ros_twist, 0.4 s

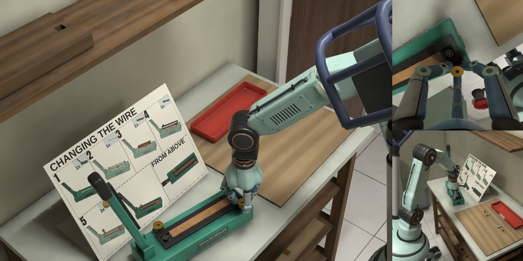R 345 176 85, 1 0 -100, -94 -35 -1, 22, tips 0 -19 146, 15 9 146, -17 9 147. Base. Camera -242 953 1214, 51 -54 -67, -75 -66 -4

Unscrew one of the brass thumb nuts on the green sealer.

twist: {linear: {x: 0.001, y: 0.002, z: 0.005}, angular: {x: 0.00, y: 0.01, z: -1.00}}
gripper: {position: 0.031}
thumb: {thumb_x: 0.000, thumb_y: -0.023, thumb_z: 0.006}
index: {index_x: 0.023, index_y: 0.018, index_z: 0.008}
middle: {middle_x: -0.024, middle_y: 0.011, middle_z: 0.008}
cmd_vel: {linear: {x: 0.000, y: 0.000}, angular: {z: 0.000}}
